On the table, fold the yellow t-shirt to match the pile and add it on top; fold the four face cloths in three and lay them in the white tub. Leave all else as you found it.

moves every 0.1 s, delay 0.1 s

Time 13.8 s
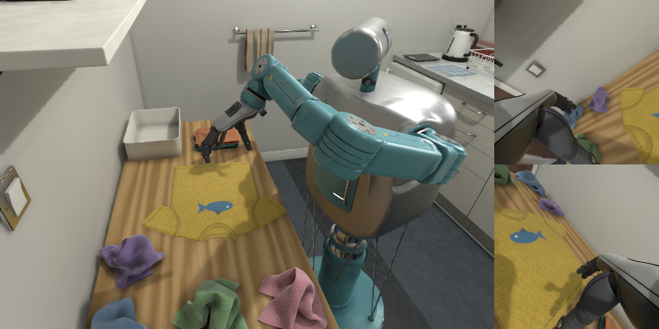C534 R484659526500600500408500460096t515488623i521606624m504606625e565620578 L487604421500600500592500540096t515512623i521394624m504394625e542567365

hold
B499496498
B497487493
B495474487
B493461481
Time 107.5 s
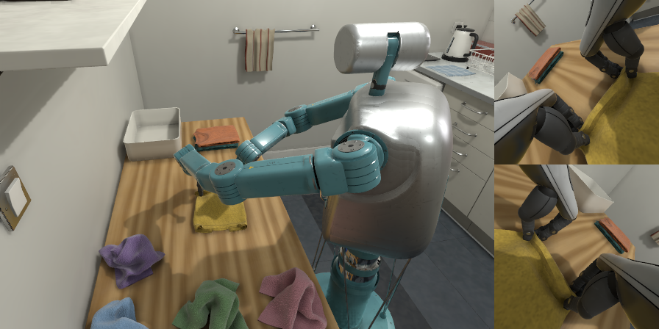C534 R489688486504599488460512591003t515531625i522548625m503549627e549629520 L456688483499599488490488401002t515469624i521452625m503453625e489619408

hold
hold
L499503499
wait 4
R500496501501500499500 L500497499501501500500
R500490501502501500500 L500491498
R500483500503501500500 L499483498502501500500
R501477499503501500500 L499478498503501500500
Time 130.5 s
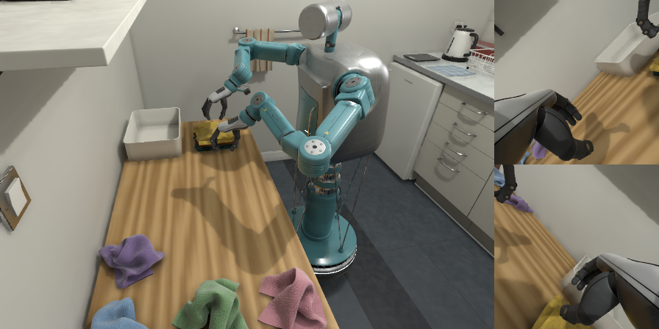C534 R465647559484599494408483465040t515519624i521574625m504574626e501595647 L480647493483598499598517508040t515481624i521426625m504426625e548619437

B501569502
B501571501
B500572501
B500572502
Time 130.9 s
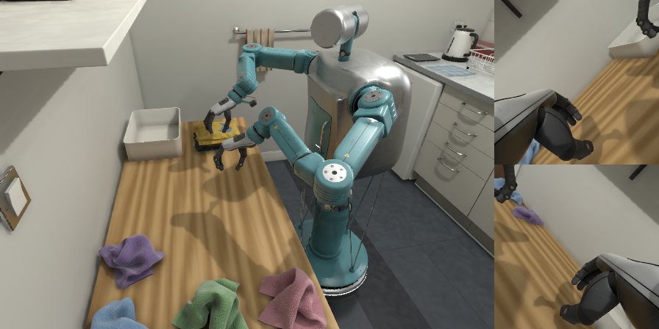C534 R470647527484599494408483464040t515519624i521574625m504574626e506595616 L486647462483598498598517509040t515481624i521426625m504426625e554619406

B500572502
B500571501
B500570501
B500569502
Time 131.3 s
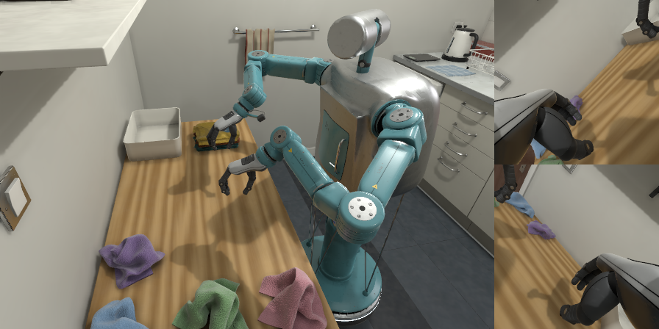C534 R477647495484599494408483464040t515519624i521574625m504574626e512595584 L492647430483598498598517509040t515481624i521426625m504426625e561619375

B500567502
B501564501
B501562501
B500559501
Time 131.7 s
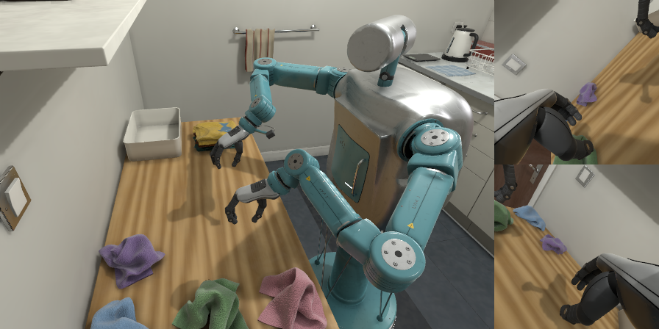C534 R483647466484599494409483463040t515519624i521574625m504574626e518595555 L499647400483598498598517509040t515481624i521426625m504426625e568619345

B500555501
B500551501
B500546501
B500542501
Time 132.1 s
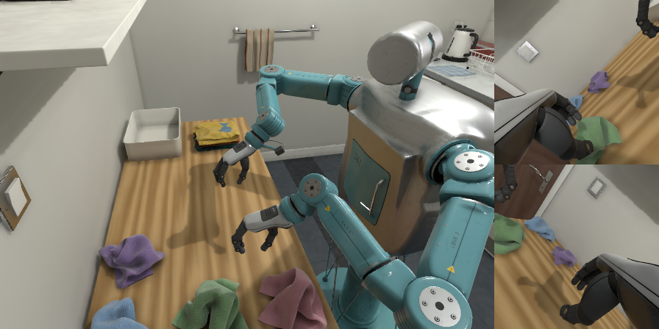C534 R488647442484599493409483463040t515519624i521574625m504574626e522595530 L504647376483598498598517510040t515481624i521426625m504426625e573619320

B500537501
B500532501
B500527501
B500521500
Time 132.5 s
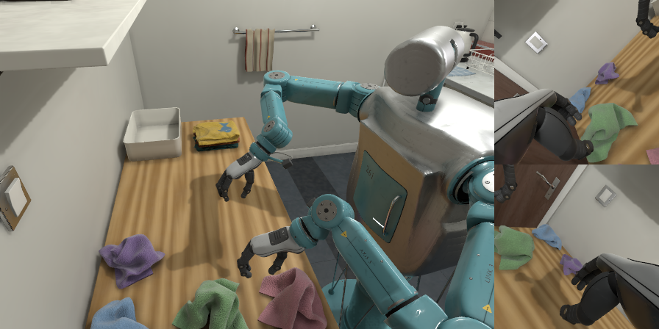C534 R491647426484599493409483463040t515519624i521574625m504574626e526595513 L507647361483598498598517510040t515481624i521426625m504426625e577619304

B500515500
B501510500
hold
hold
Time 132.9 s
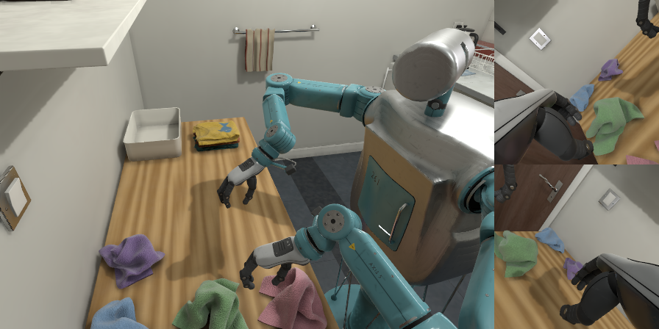C534 R492647420484599493409483463040t515519624i521574625m504574626e527595506 L508647355483598498598517510040t515481624i521426625m504426625e578619296

hold
hold
hold
R503504499501499499500t500502500i500498500m500498500 L502509502500502499500t500498500i500501500m500501500
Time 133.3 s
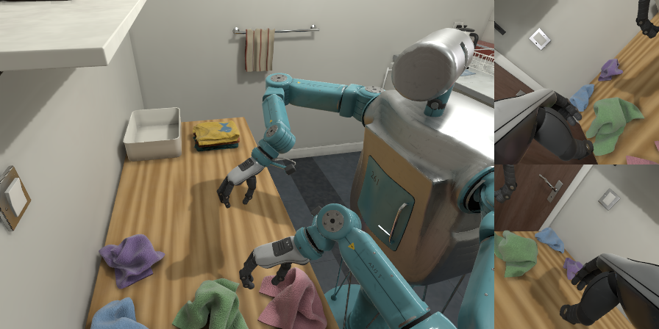C534 R492647420484599493409483463040t515519624i521574625m504574626e527595506 L508647355483598498598517510040t515481624i521426625m504426625e578619296

R506508498501497498500t500504500i500497500 L504519504500504497500t500496500i500502500
R509511496501495497500t500501500i500499500m500499500 L506528505500506495500t500498500i500501500m500501500
R510513494502494496500 L506533506500508495500t500495499i500503500m500502500
R511515493503494495500 L506534506500508495500t500501500i500500501m500501500
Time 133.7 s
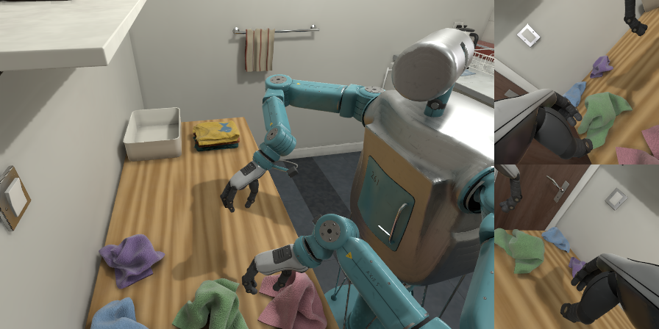C534 R495651419488599494410487458036t515522624i521572625m504572626e527596505 L510656357488599499599512503036t515478624i521428625m504427625e580622296

R511515493503494495500 L506532505500508494500i500499500
R512514493502494496500 L504528503500507495500i500499500
R511513492502494497500 L503525502500506496500
R511513491501494497500 L502523501500504497500e502503500
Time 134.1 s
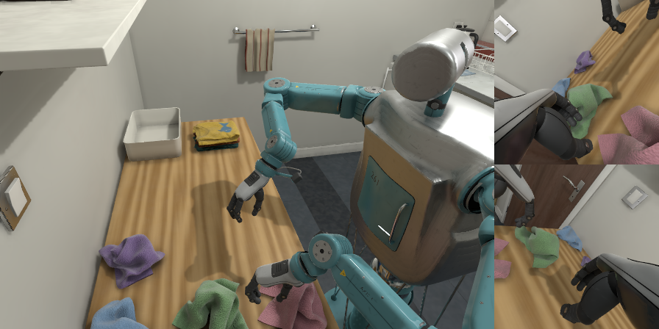C534 R500657416495600497414494450037t515521624i521573625m504573626e526598503 L513669358495600500600505492036t515479624i521428625m504428625e582626297

R510513491501494497500 L502521501500503498500
R510513490501494498500 L502519500500502498500
R510511489501495498500e496502489 L501517500500501498500
R508509491501496499500 L500512500500501499500
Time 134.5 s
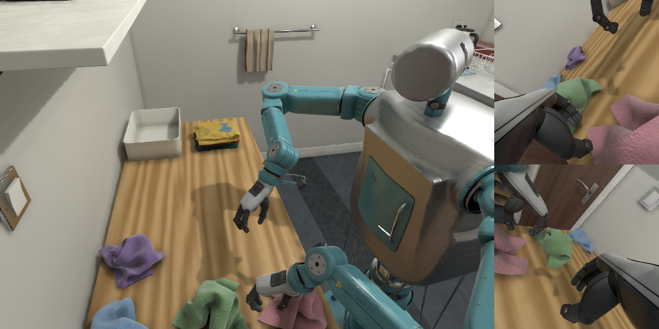C534 R505662411499600499419498442037t515521624i521573625m504573626e524600499 L514678359499600500599501488036t515479624i521428625m504428625e583628297

R505506494501497499500 L500508499
R503503497
hold
hold
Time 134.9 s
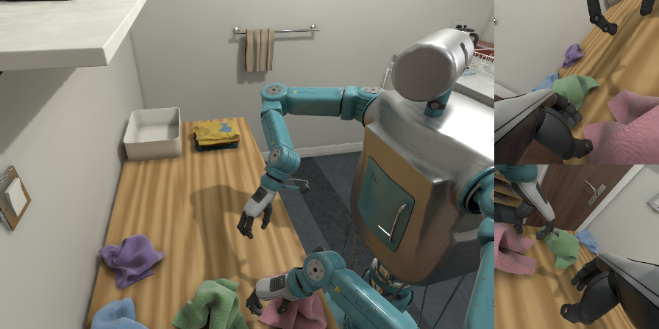C534 R507665409500600500421500439037t515521624i521573625m504573626e523601496 L514681359500600500599500487036t515479624i521428625m504428625e584629298

L501502501
L501505501501500499500
L501508501
L501509500
L502510500
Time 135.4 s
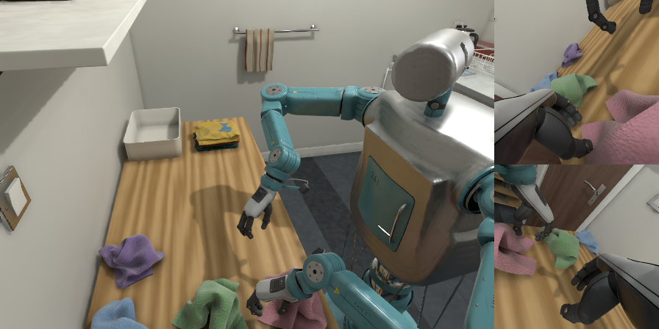C534 R507665409500600500421500439037t515521624i521573625m504573626e523601496 L514683359500600501599500487036t515479624i521428625m504428625e584630298

L501510501
L501508501
L501505501
L501503500
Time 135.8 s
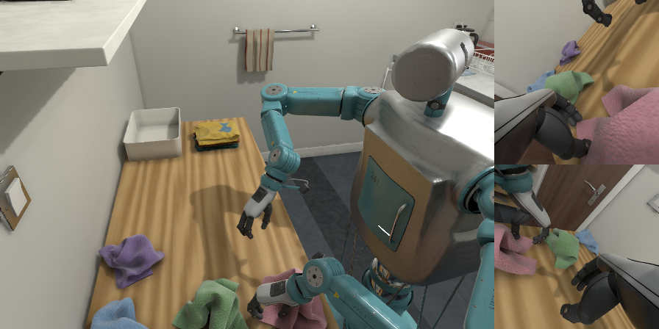C534 R507665409500600500421500439037t515521624i521573625m504573626e523601496 L514687359500600501599500487036t515479624i521428625m504428625e585632299

hold
hold
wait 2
L500501500
L500502500
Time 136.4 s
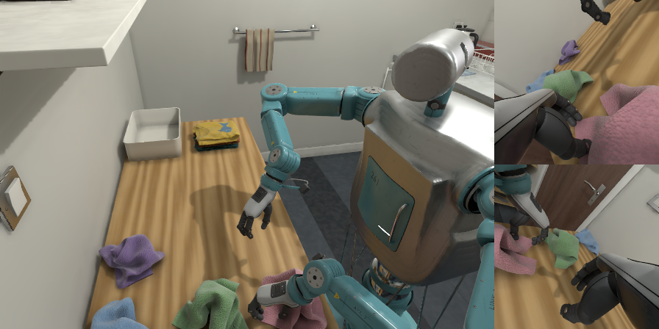C534 R507665409500600500421500439037t515521624i521573625m504573626e523601496 L515688359500600501599500487036t515479624i521428625m504428625e585632299

L500502500t499500500
L500502500
hold
L500502500
L500503500
hold
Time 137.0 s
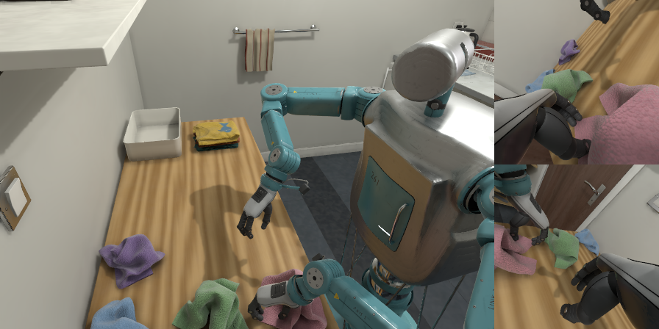C534 R507665409500600500421500439037t515521624i521573625m504573626e523601496 L515688359500600500599500487036t515479624i521428625m504428625e585632299

hold
Lm500499500
hold
Lm500499501
Lt501498500i500503500m500502501
Lt501495500i500505500m500504500
L500502500i500505500m500505500
L500503500t500495500i500505500m500505500
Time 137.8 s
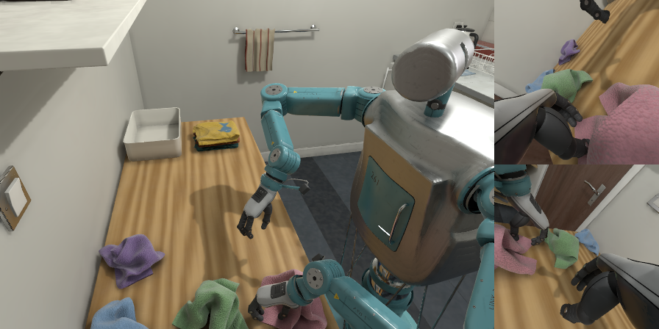C534 R507665409500600500421500439037t515521624i521573625m504573626e523601496 L515688359500600500599500487032t515477624i521430625m504429625e585632299

Lt500496500i500505500m500505500
Lt500496500i500505500m500505500
Lt500495500i500506500m500505500
Lt500495500i500506500m500505500
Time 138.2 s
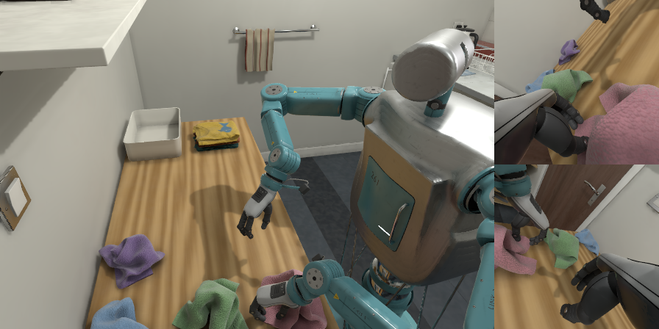C534 R507665409500600500421500439037t515521624i521573625m504573626e523601496 L515688359500600500599500487023t515474625i521435626m504436625e585633299

Lt500494500i500507500m500505500
Lt500494500i500507500m500505500
Lt501493499i500508499m500505500
Lt501493500i500509499m500505500
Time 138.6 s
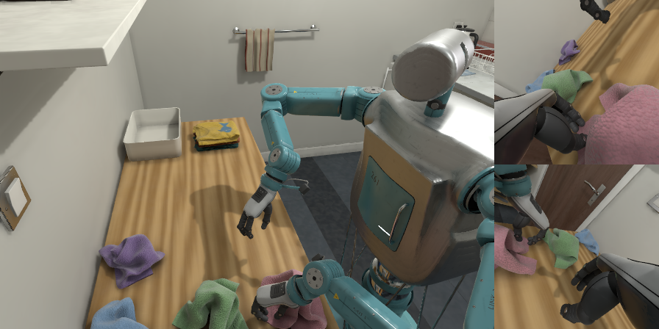C534 R507665409500600500421500439037t515521624i521573625m504573626e523601496 L514688359500600501599500487012t514469625i521441627m504442625e585632299

Lt501494500i500508499m500505500
Lt500494500i500508498m500505500
Lt500492499m500505500
Lt500496499i500503499m500505500
